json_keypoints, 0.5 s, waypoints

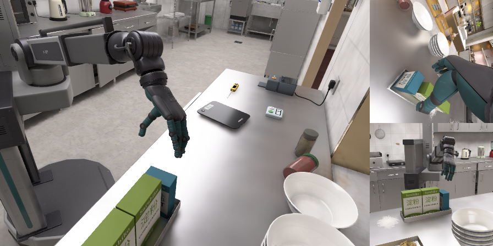R 248 -740 224, -35 -11 -93, 52 -85 -9, 93, tips 15 -10 122, 21 104 119, 4 105 123, -13 105 119, -28 102 98. Camera 27 -1147 582, 48 69 -54, 85 -52 9
{"arm": {"points": [290.3, -726.9, 335.4, 218.6, -692.4, 229.2, 277.5, -788.3, 218.5], "thumb": [14.8, -9.6, 121.7], "index": [21.4, 103.8, 118.9], "middle": [4.1, 105.0, 123.3], "ring": [-12.6, 105.3, 119.4], "little": [-28.1, 101.5, 98.4]}}

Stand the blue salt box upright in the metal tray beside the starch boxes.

{"arm": {"points": [291.9, -722.8, 339.3, 220.2, -688.0, 233.3, 279.0, -783.9, 222.3], "thumb": [14.6, -9.8, 121.6], "index": [21.4, 103.9, 118.8], "middle": [4.2, 105.2, 123.3], "ring": [-12.6, 105.6, 119.3], "little": [-28.1, 100.8, 98.8]}}
